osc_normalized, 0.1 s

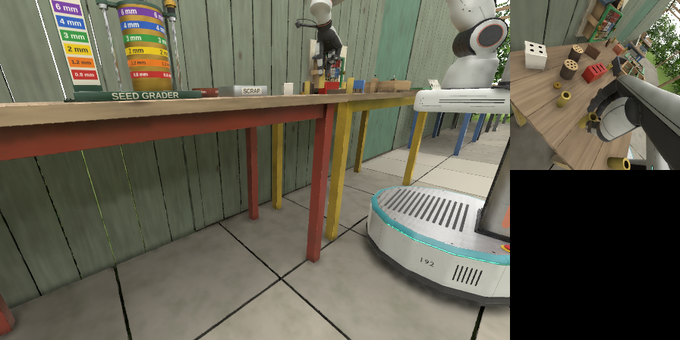R 603 191 906, 1 0 -100, 19 -98 0, 18, tips 21 47 176, 34 85 178, 8 86 177, -14 57 86, -30 57 78. Base. Camera -35 1263 807, 69 -64 -33, -68 -73 -2

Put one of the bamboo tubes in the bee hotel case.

[-0.048, -0.119, 0.073, 0.000, 0.001, 0.088, 0.96, 0.006, 0.009, -0.005, -0.005, -0.007, -0.001, 0.002, -0.008, -0.002, 0.000, 0.001, -0.006, 0.000, 0.000, 0.000, 0.000, 0.000, 0.000]
